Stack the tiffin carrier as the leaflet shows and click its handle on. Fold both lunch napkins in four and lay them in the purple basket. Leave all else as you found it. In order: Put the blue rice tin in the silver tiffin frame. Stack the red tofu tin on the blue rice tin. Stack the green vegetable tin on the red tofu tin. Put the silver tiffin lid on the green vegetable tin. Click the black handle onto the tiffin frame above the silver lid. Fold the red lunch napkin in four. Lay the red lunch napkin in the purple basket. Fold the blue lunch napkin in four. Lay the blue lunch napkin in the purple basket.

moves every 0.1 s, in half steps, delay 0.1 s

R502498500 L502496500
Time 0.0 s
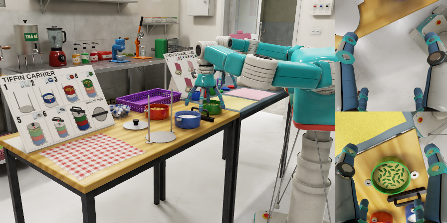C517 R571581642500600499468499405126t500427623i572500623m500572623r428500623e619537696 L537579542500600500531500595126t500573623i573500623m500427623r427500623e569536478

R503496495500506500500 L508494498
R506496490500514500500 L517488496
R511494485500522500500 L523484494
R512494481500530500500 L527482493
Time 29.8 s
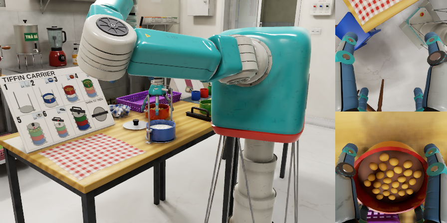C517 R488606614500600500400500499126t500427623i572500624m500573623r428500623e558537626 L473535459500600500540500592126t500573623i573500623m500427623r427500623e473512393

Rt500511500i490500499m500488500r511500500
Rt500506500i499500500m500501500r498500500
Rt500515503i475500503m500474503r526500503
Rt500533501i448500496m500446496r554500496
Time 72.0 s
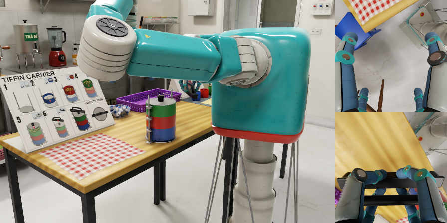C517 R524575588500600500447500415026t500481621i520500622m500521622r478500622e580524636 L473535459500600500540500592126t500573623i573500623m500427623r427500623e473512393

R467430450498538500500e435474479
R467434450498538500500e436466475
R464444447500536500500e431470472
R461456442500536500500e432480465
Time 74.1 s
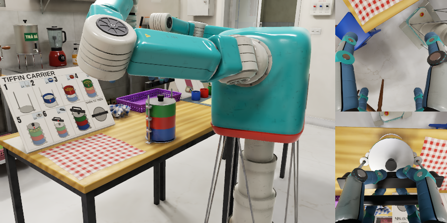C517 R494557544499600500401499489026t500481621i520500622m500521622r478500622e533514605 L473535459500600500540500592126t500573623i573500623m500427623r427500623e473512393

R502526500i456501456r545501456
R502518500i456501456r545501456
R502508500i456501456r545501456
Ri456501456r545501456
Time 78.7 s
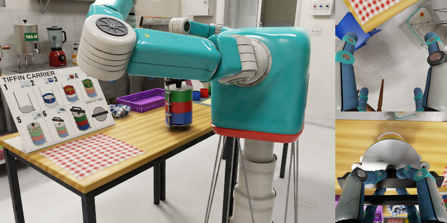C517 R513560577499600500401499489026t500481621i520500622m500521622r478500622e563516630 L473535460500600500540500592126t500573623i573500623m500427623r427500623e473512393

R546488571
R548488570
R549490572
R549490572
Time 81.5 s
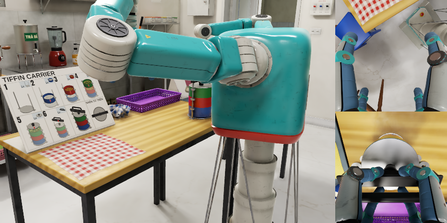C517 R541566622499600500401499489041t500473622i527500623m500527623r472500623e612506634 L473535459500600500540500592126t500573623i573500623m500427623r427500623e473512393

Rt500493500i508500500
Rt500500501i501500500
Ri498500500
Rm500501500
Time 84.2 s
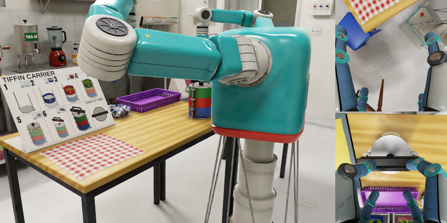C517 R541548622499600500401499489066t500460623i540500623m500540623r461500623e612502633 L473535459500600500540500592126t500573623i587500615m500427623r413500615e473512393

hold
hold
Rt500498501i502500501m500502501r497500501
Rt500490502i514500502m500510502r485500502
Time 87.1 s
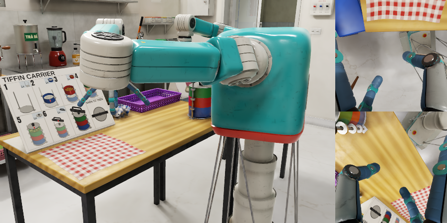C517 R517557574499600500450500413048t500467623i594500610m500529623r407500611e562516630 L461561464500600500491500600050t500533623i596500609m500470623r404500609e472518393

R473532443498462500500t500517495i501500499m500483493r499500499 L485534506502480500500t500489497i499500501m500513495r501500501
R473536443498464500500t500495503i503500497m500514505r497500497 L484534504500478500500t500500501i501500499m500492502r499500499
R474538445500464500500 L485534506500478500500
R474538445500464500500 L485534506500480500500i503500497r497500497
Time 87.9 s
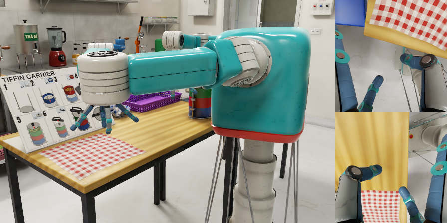C517 R505573550499600500505500400044t500471623i592500612m500528623r408500612e539528613 L454577466500600500460500592044t500529623i594500610m500471623r406500610e471527396

R473538443500464500500 L485534506500480500500
R472538443500464500500 L485534506500480500500
R474538445500462500500 L485534506500478500500
R474538445500462500500 L487534505500478500500
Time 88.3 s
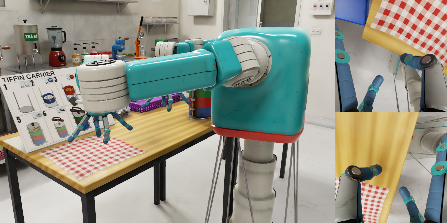C517 R499582537500600500532500405044t500471623i592500612m500529623r408500612e531532602 L450585468500600500447500585044t500529623i594500611m500471623r406500611e470531398

R474538445500464502500 L487534505500480500500
R474538445500464502500 L487530505500482500500
R474538445500464500500 L488526503500484502500
R477532450500468500500 L491520504500488502500
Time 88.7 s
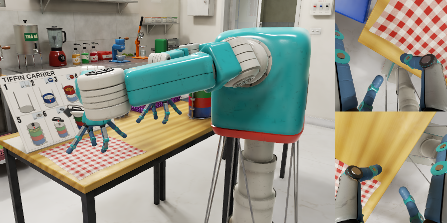C517 R493591525500600500557500418044t500471623i592500612m500529623r408500612e525536590 L447593469501600500434500575044t500529623i594500611m500471623r406500611e470536400

R484524461500474500500 L493518504500490500500
R490514476500484500500 L497512503500492500500
hold
R501498498499498502500
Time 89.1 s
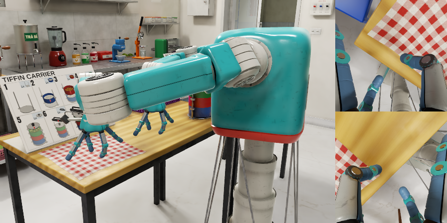C517 R489597517501600501572500430044t500471623i592500612m500529623r408500612e522539580 L445598470500600500428500570044t500529623i594500611m500471623r406500611e469538402

R502498500
hold
L500498498 B504499500
B516499501
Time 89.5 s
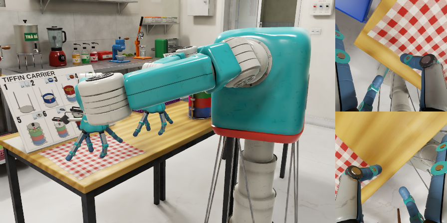C517 R488598516500600500573500431044t500471623i592500612m500529623r408500612e523539580 L445598470500600500428500569044t500529623i594500611m500471623r406500611e469538402

R498498500 B530499504
B543500512
B551501514
B552501516
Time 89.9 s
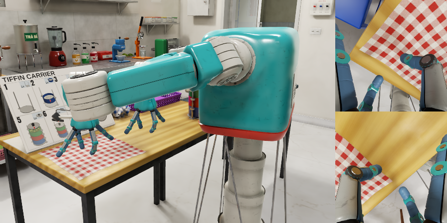C517 R478598523499600500571500430044t500471623i592500612m500529623r408500612e513539586 L433598477500600500429500570044t500529623i594500611m500471623r406500611e457538408

B548502515
L505494497 B539502513
B524503509
hold
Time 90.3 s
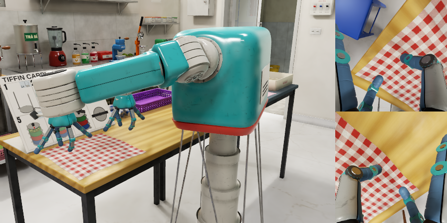C517 R458598529500600500573500432044t500471623i592500612m500529623r408500612e492539593 L415598482500600500427500569044t500529623i594500611m500471623r406500611e441538414

hold
hold
hold
hold
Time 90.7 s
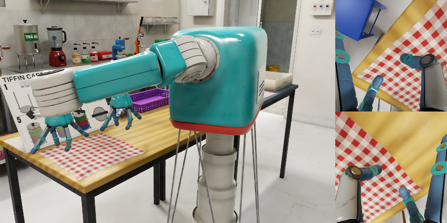C517 R457597529500600500574500433044t500471623i592500612m500529623r408500612e489539594 L414598481500600500427500568044t500529623i594500611m500471623r406500611e440538414

hold
R502522500 L500520502 B500500500
R496548501500502500500 L493546504500502500500
R494562501500504500500 L493560504
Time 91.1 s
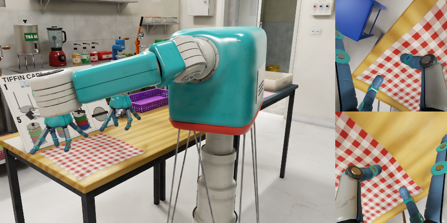C517 R456599529500600500574500433044t500471623i592500612m500529623r408500612e489540593 L413600482500600500427500568044t500529623i594500611m500471623r406500611e440539415

R498560500 L497558503
R502548500 L502548501
R502534500 L500534500
R500516500 L500516500
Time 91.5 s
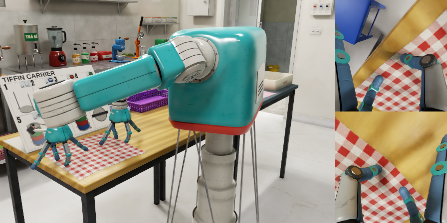C517 R455612529500600500573500431044t500471623i592500612m500529623r408500612e491547592 L412612483500600500427500568044t500529623i594500611m500471623r406500611e441545417

L501512498
Lt500502501
Rm500502501 Lt500498500i502500498m500503500r498500498
R500506500t500504500i504500496m500498501 Lt500492498i500500499m500511498r500500499
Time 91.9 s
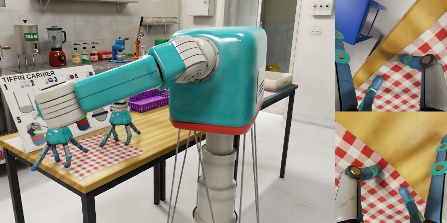C517 R455614529499600500573500431044t500471623i592500612m500528622r408500612e491548591 L412613483500600500427500569044t500528623i594500611m500471622r406500611e441546417

R500504500t500505500m500497501 L501506498t500487495i497500502m500518494r503500502
R500500500 L501502498t500488495i496500503m500517494r504500503
Rt500505500m500497501 L501498498t500491497i496500503m500513495r504500503
Rt500505500m500496500 Lt500494499i498500502m500507498r502500502
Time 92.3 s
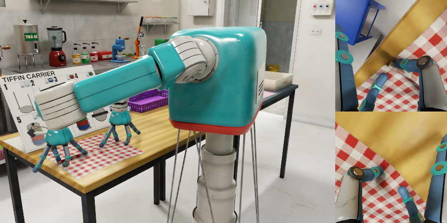C517 R455614529500600500573500432038t500475623i592500612m500526623r408500612e491548591 L412614483500600500427500569018t500517618i588500615m500486618r412500615e441546417

Rt500505500 Lt500495500i499500501m500505499r501500501
Rt500505500m500496500 Lt500505506i511500491m500492508r489500491
Rt500504500 Lt500504506m500492508
R502500501t500504501m500497501 Lt500500504m500494506
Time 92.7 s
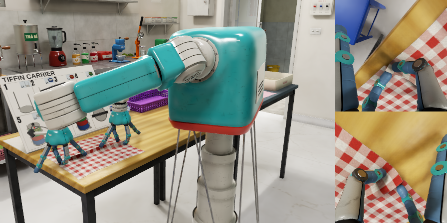C517 R455614529500600500573500431028t500481623i592500612m500522622r408500612e491548591 L412614483500600500427500568008t500512619i587500616m500491617r413500616e441546417

Rt500504501m500497501 Lt500495502m500501502
Rt500505500m500496500 Lt500493501m500502501
Rt500505500m500495500 Lt500494501m500503501
Rt500505500m500495500 Lt500495501m500504501
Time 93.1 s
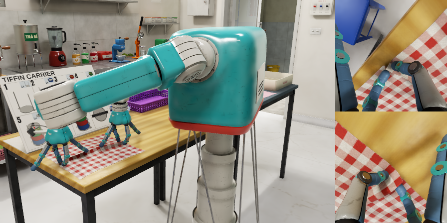C517 R455614529499600500573500431019t500486623i592500612m500519623r408500612e491548591 L412613483500600500427500569007t500508623i594500610m500488623r406500610e441546417

Rt500505500 Lt500496500m500504500
Rt500505500m500496500 Lt500495500m500505500
Rt500505500m500496500 Lt500497498m500504498
Rt500504500m500496500 Lt500491495i500500499m500512494r500500499
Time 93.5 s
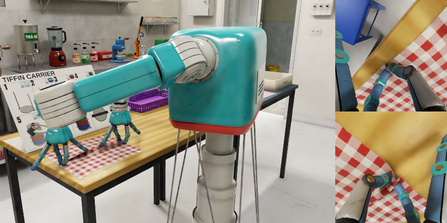C517 R455614529499600500573500431007t500493623i592500612m500514623r408500612e491548591 L412613483500600500427500569001t500504624i595500610m500490624r405500610e441546417

Rt500504500m500496500 Lt500486491i497500502m500520488r503500502
Rt500504500m500496500 Lt500484490i495500504m500522486r505500504
Rt500505500m500495500 Li495500504r505500504
R502498500t500501499m500498499 L503500497i497500502r503500503
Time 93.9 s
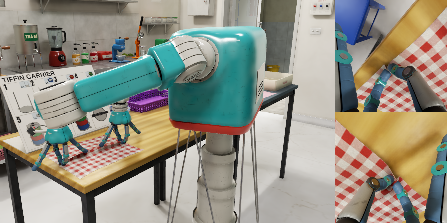C517 R455613529499600500573500431001t500497624i592500612m500511623r408500612e491548591 L412613483500600500427499569000t500503623i590500614m500490623r410500614e441546417

R502478500t500507496i503500497m500490495r497500497 L503482497i498500502r502500502
R502456500t500513492i501500499m500482490r499500500 L501460498
R502442500500498500500t500517489i498500502m500478486r502500502 L500446498r502500501
R502446500i496500503r504500503 L502448500500498500500
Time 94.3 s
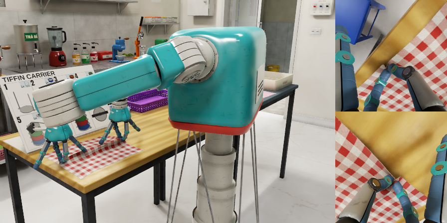C517 R455609529500600500573500431000t500497624i592500613m500511624r408500612e490545592 L412609483500600500427500568000t500503623i585500617m500490623r414500617e440544416

R500466500t500516490i496500503r505500504 L502466500i498500501
Ri496500503r505500504
Ri496500502r505500503 Li497500502
Ri498500502r503500502 Li497500502
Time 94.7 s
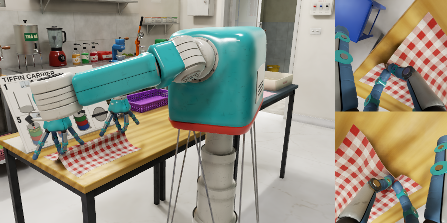C517 R455602529500600500573500432000t500498624i587500616m500511624r412500615e490542593 L412602482500600500426500568000t500503623i584500618m500490623r419500620e440540416

Ri498500501r502500501
R504494501i496500502r503500502 L504496501i499500500
R515484513500496500500i496500502 L522484507500496500500i501500499
R529470526500490500500i496500502r503500502 L545468514500490500500i500500499
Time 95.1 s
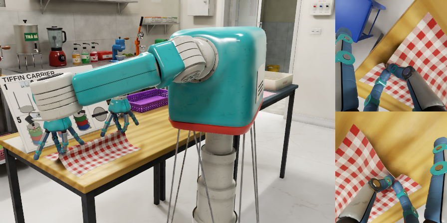C517 R455602529500600500573500432000t500498624i583500618m500511624r416500618e490542593 L412602483500600500426500568000t500503623i581500620m500490623r420500620e440540416

R543458539500486500500i496500502 L563456520500486500500i498500501
R548450544500484500500i496500502 L574450523500486500500i496500502
R550448545500484500500r500500499 L578448524500484500500i495500502
R550448545502484500500i497500501 L580446523500484500500i497500501
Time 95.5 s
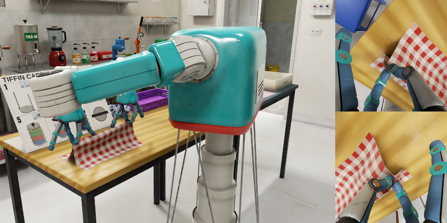C517 R463594537499600500580500439000t500498624i579500621m500511624r419500620e492538604 L425594487500600500421500561000t500503623i580500620m500490623r420500620e439538415

R548450546502484500500r501500500 L580448523500484498500i497500501
R548448544500484498500r504500502 L579448526500484498500
R548448544500484498500r505500503 L579448526500482498500
R544456543500484500500 L574456525500484500500
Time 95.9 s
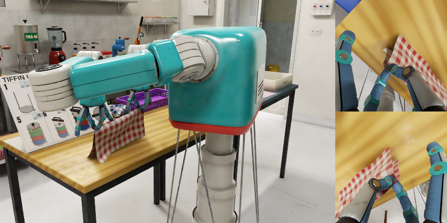C517 R474583547499600500586500450000t500498624i575500622m500511624r420500620e497532616 L442583492500600500414500551000t500503623i576500622m500490623r420500620e437536420

R524486539500488500500 L548486527500488500500
R499522537501492498500r501500500 L517520529500490498500
R475550531 L484548527
R459562525500498500500 L463562524
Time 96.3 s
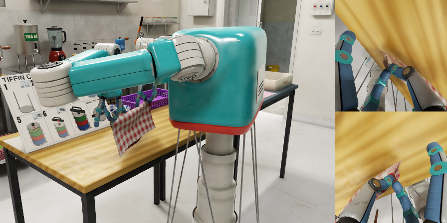C517 R479580556500600500591500458000t500498624i575500622m500511624r424500622e503530624 L452580498500600500409500542000t500503623i575500622m500490623r420500620e435537429

R450562523r501500500 L450564523
R446558524 L446560524
R443556527500500500500 L444556524
R443554527 L443554527
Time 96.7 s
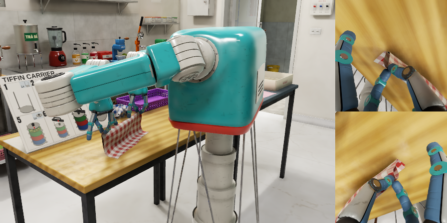C517 R468594562500600500591500459000t500498624i575500622m500511624r425500622e504537624 L442594504501600500409501542000t500503623i575500622m500490623r420500620e436544432

R447552526 L445554526
R448548523 L448550523
R457540519 L457540519
R469530516 L468530514
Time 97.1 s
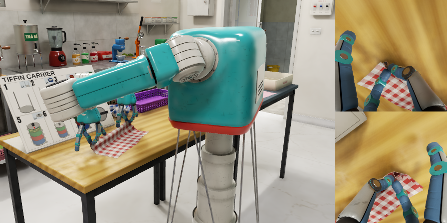C517 R456606567500600500591500459000t500498624i575500622m500511624r425500622e503542621 L429606509501600500409501542000t500503623i575500622m500490623r420500620e436548437

R483514508 L483514508
R497502503 L496502501
L500496498500500502500
hold
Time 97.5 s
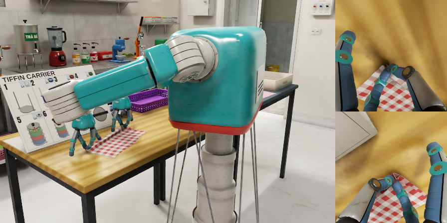C517 R451611569500600500591500459000t500498624i575500622m500511624r425500622e502544619 L425611511501600500409501542000t500503623i575500622m500490623r420500620e437550440

L502498500
Rm500478487r499500500 Lt500486491m500521487
Rt500506495i505500498m500487492r494500497 Lt500495495i506500498m500512492
Rt500487499i512500494m500505498r488500494 Lt500513499i514500492m500495498r491500494
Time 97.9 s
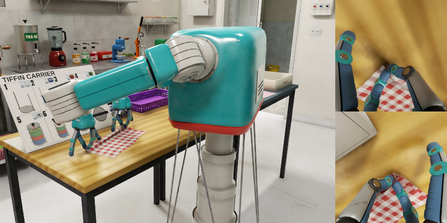C517 R451611569500600500591500459000t500498624i575500622m500511624r425500622e502544619 L425611511500600500409500542000t500503623i575500622m500490623r420500620e437550440

Rt500476499i516500491m500517499r483500489 Lt500525500i515500491m500482500r487500491
Rt500474500m500521501 Lt500526500m500478501r487500491
Rt500483500i509500493m500516501r490500492 Lt500516501i510500492m500483502r492500494
Rt500493500i506500495 Lt500506500
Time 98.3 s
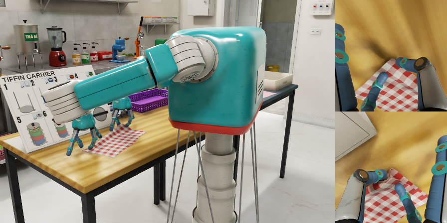C517 R451611569500600500591500459031t500477623i590500614m500522622r410500613e503544619 L425611511500600500409500542032t500524623i589500614m500479623r410500614e437550440

Ri505500496 Lm500497500r497500497
Rr498500499 Lr497500497
Lr497500497
R500494498 L502494500
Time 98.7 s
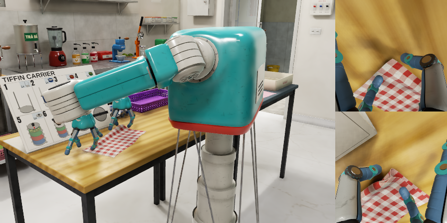C517 R451611569500600500591500459045t500470623i596500609m500529623r404500608e502544619 L425611511500600500409500542046t500529623i596500609m500471623r408500612e437550440

R500482498 L500480498r494500495
R501464494 L499462494
R498448484500506500500e489472497 L489440482r497500497
R495442472500516500500e483468488 L480422468r498500498
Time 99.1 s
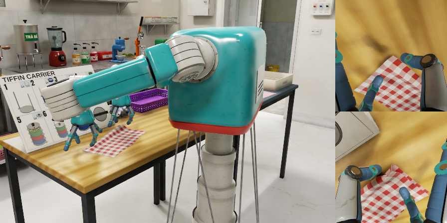C517 R451606569500600500591500458045t500470623i596500609m500529623r404500609e502542619 L424605510500600500409500542046t500529623i596500608m500471623r404500609e436548439

R496460468500526500500 L463416451
R501484469500534500500 L456422445
R503496472500538500500 L459436452
R503498472500538502500 L471452464
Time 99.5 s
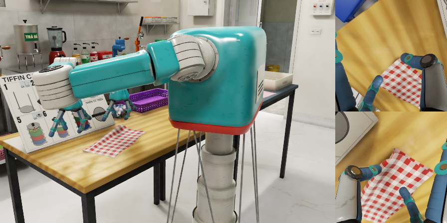C517 R450599562500600500580500440045t500470623i596500609m500529623r404500609e499538616 L416589500500600500409500542046t500529623i596500608m500471623r405500610e435538431

R503498472500536502500 L485472479
R503496472500536500500
R502496473500538500500
R502496473500538500500
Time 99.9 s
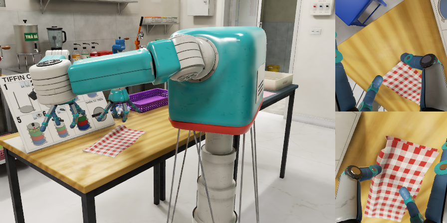C517 R450599556500600500560500420045t500470623i596500609m500529623r404500609e497540612 L413584497500600500409500542046t500530623i596500608m500471623r405500610e435534427

R503496472500538500500
R503498472500538500500
R503498472500538502500
R503496472500538502500
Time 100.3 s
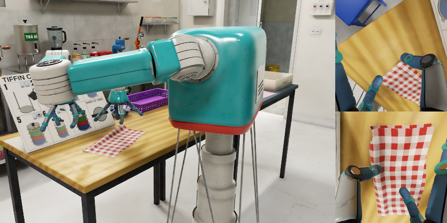C517 R451599550500600500535500406045t500470623i596500609m500529623r404500609e495542608 L413584497500600500409500542046t500530623i596500608m500471623r405500610e435535427

R503496472500536500500
R503496472500536500500
R503496470500538500500
R503496472500538500500
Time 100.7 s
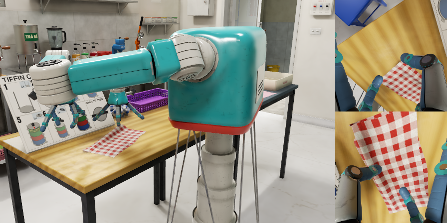C517 R451599544500600500507500400045t500470623i596500609m500529623r404500609e494543604 L413584497500600500409500542046t500530623i596500608m500471623r405500610e435535427

R503498472500538502500
R503498472500538502500
R503496472500538500500e493500479
R503496472500536500500
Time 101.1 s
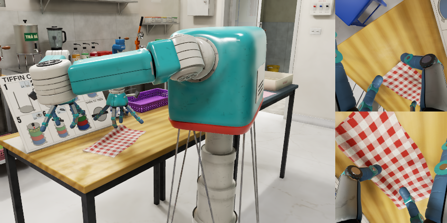C517 R452599538500600500478500402045t500470623i596500609m500529623r404500609e492545599 L413584497500600500409500542046t500530623i596500608m500471623r405500610e435535427

R502496477500530502500
R502498483500522500500
hold
R501498498500502500500
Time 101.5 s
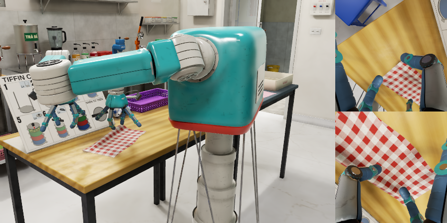C517 R452599534500600500459500409045t500470623i596500609m500529623r404500609e491545595 L413584497500600500409500542046t500530623i596500608m500471623r405500610e435535427

R502496500
hold
R502500500
R503520503500494500500
R504542507500488500500
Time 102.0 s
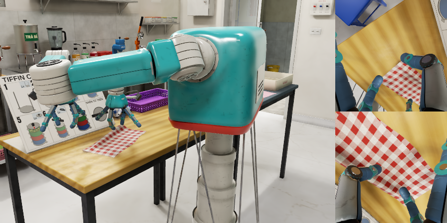C517 R452599534500600500459500409045t500470623i596500609m500529623r404500609e491545595 L413584497500600500409500542046t500530623i596500608m500471623r405500610e435535427

R502554508500488500500
R501556504500492500500
R502546500
R502530500
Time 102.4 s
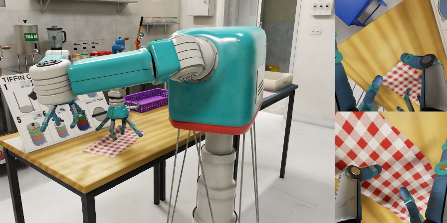C517 R452611535500600500466500406045t500470623i596500609m500529623r404500609e493551595 L413584497500600500409500542046t500530623i596500608m500471623r405500610e435535427

R502514501
Rm500500501
Rt500504499m500496500
R502504501500500500500t500509497i498500502m500488497r502500502
Rt500514495i495500504m500482493r505500504
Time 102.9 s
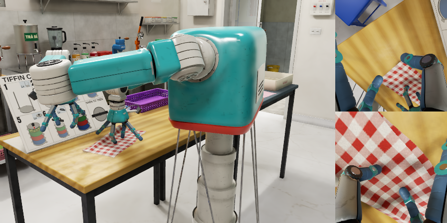C517 R452614535500600500466500406044t500471623i596500609m500529622r404500609e494552594 L413584497500600500409500542046t500530623i596500608m500471623r405500610e435535427

R502500501t500513496i493500506m500483494r507500505
R500496500t500509497m500488495r506500504
Rt500506499i495500504m500493498r505500504
Rt500505499i495500503m500495499r506500504
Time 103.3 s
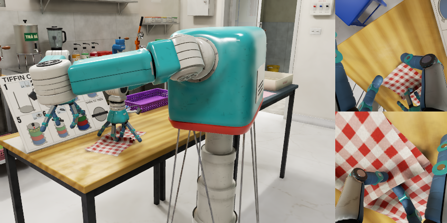C517 R452614535500600500466500406012t500486618i590500614m500511616r411500614e494553594 L413584497500600500409500542046t500530623i596500608m500471623r405500610e435535427

Rm500496500
Rt500504500i498500502m500495500r506500504
R502496500t500505500i495500503m500495499r506500503
Rt500506499i494500503m500494498r506500503
